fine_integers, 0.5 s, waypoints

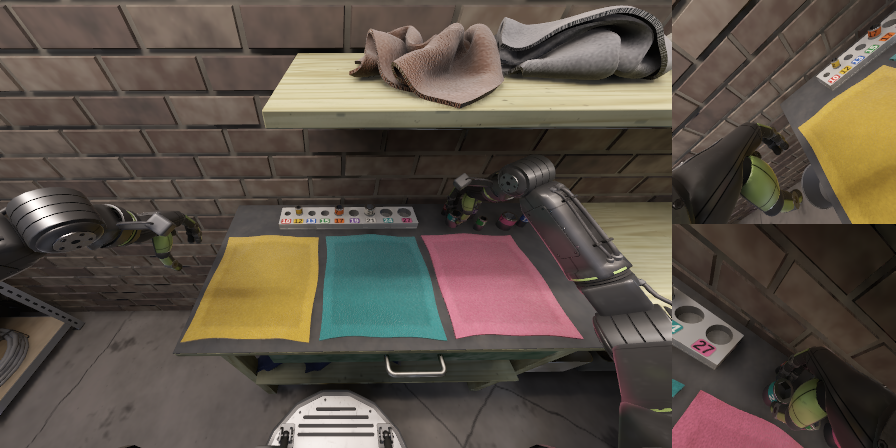R 567 -339 847, 0 1 -100, 100 -1 0, 27, tips 15 26 124, 24 68 125, 7 68 125, -10 41 57, -21 40 52. L 408 328 887, 0 1 -100, -100 1 0, 60, tips 15 -9 124, 24 -84 125, 6 -84 125, -10 -40 66, -22 -39 60. Base. Head 0 45. Camera 103 0 1277, 71 0 -71, 0 -100 0
56656,-33880,84707,-22227,-22095,-51,2719,1491,2603,12430,2425,6797,12524,659,6847,12481,-996,4115,5715,-2129,4036,5189,40754,32838,88749,-22118,22244,105,5987,1454,-924,12380,2393,-8399,12526,641,-8422,12523,-1019,-4025,6590,-2175,-3863,5984,0,0,0,-11,7863

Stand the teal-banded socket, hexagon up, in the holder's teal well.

57344,-30029,86871,-22166,-22200,11,1261,1644,4233,12012,2274,5904,12324,641,6090,12221,-1034,4244,5606,-2098,4083,5101,40719,32904,88745,-22008,22256,70,5994,1459,-918,12380,2391,-8419,12526,638,-8428,12519,-1025,-4020,6579,-2148,-3859,5990,-2,1,-4,-28,7855
